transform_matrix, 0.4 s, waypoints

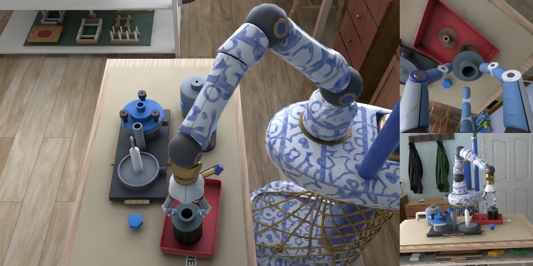R 408 364 965, 1 0 -100, -20 98 0, 58, tips 0 -37 147, 32 18 147, -32 18 146. Base. Camera 268 817 1874, 14 -60 -78, -97 -23 0
matrix: -0.980 -0.198 0.007 0.408 -0.198 0.980 0.001 0.364 -0.007 0.000 -1.000 0.965; gripper: 0.058; thumb: 0.000 -0.037 0.147; index: 0.032 0.018 0.147; middle: -0.032 0.018 0.146
base: 0.000 0.000 0.000

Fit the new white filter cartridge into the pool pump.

matrix: -0.980 -0.197 0.004 0.420 -0.197 0.980 0.000 0.220 -0.004 -0.001 -1.000 0.975; index: 0.032 0.019 0.147; middle: -0.032 0.019 0.146
